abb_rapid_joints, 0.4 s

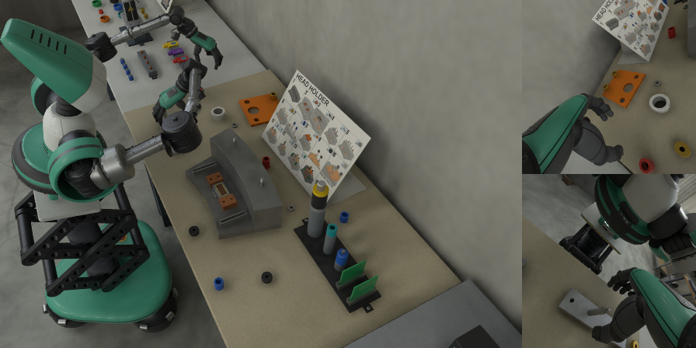R joints 120 11 -99 81 143 -93 -112, 412 62 135, 0 14 -99, -100 4 1, 75, tips 15 2 124, 21 92 125, 4 92 125, -12 93 122, -27 90 109. L joints 99 57 -64 83 90 -74 -11, 639 277 172, 0 0 -100, -81 58 0, 53, tips 15 -13 125, 24 -81 126, 7 -81 126, -10 -40 66, -21 -39 59. Torso joints 142. Base. Camera 166 -1176 1168, 30 61 -74, 90 -44 -1
T_ROB_R: MoveAbsJ [120.3,11.2,-98.6,80.7,143.3,-93.2,-112.4], vmax, fine, tool0;
T_ROB_R: g_MoveTo 75.1;
T_ROB_R: Set_thumb [15.1,2.0,124.2];
T_ROB_R: Set_index [20.8,92.0,125.2];
T_ROB_R: Set_middle [4.2,92.1,125.1];
T_ROB_R: Set_ring [-12.5,92.5,121.7];
T_ROB_R: Set_little [-26.8,90.1,108.8];
T_ROB_L: MoveAbsJ [98.9,56.6,-64.1,82.9,90.4,-73.5,-10.9], vmax, fine, tool0;
T_ROB_L: g_MoveTo 53.0;
T_ROB_L: Set_thumb [15.2,-12.8,124.6];
T_ROB_L: Set_index [23.9,-80.6,125.6];
T_ROB_L: Set_middle [6.7,-81.0,125.8];
T_ROB_L: Set_ring [-9.5,-40.2,66.1];
T_ROB_L: Set_little [-21.5,-39.4,59.3];
Set_torso [141.5];
Set_base [0.0,0.0,0.0];

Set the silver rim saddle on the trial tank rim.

T_ROB_R: MoveAbsJ [115.1,1.7,-93.6,73.2,139.2,-91.6,-108.9], vmax, fine, tool0;
T_ROB_R: g_MoveTo 75.2;
T_ROB_R: Set_thumb [15.3,1.8,124.2];
T_ROB_R: Set_middle [4.2,92.4,125.1];
T_ROB_R: Set_ring [-12.6,92.8,121.7];
T_ROB_R: Set_little [-27.6,93.5,107.3];
T_ROB_L: MoveAbsJ [98.7,56.6,-64.1,82.9,90.4,-73.4,-11.0], vmax, fine, tool0;
T_ROB_L: g_MoveTo 53.2;
T_ROB_L: Set_thumb [15.2,-12.8,124.7];
T_ROB_L: Set_index [23.9,-80.8,125.7];
T_ROB_L: Set_ring [-9.6,-40.2,65.8];
T_ROB_L: Set_little [-21.1,-39.2,59.2];
